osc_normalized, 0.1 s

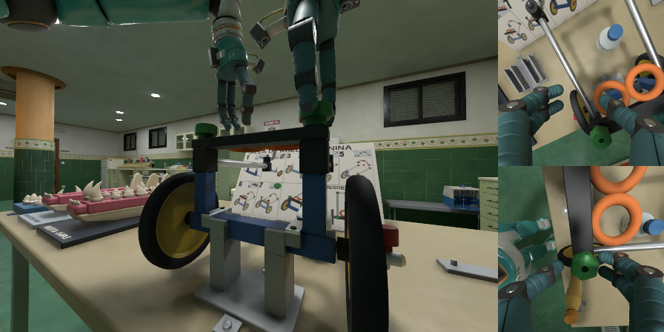R 394 29 1157, -2 -1 -100, 98 -17 -2, 46, tips 0 -32 145, 12 31 147, -12 31 147. L 506 173 1187, 17 -7 -98, -63 -77 -5, 46, tips 0 32 146, 12 -31 147, -12 -31 146. Base. Head 21 -1. Camera 191 32 1088, 94 35 1, 35 -94 0

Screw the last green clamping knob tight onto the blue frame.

[0.000, -0.006, 0.000, 0.008, -0.003, 0.354, 0.28, 0.000, 0.000, 0.000, 0.000, 0.000, 0.000, 0.000, 0.000, 0.000, 0.000, 0.000, 0.000, 0.000, 0.000, 0.000, 0.26, 0.000, 0.000, 0.000, 0.000, 0.000, 0.000, 0.000, 0.000, 0.000, 0.000, 0.000, 0.000, 0.000, 0.000]
